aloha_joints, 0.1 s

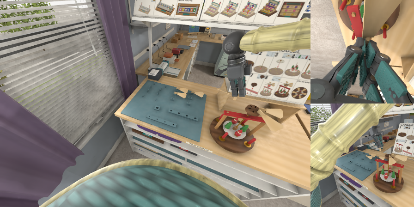R joints 134 29 50 106 -63 -98 -13, 662 -195 309, -16 -47 -87, 95 -33 0, 4. Torso joints 671. Camera 124 31 660, 64 26 -72, 38 -93 0
[2.331, 0.510, 0.879, 1.849, -1.101, -1.708, -0.231, 0.04, 0.671]

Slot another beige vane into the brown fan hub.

[2.364, 0.556, 0.879, 1.914, -1.176, -1.696, -0.360, 0.00, 0.671]
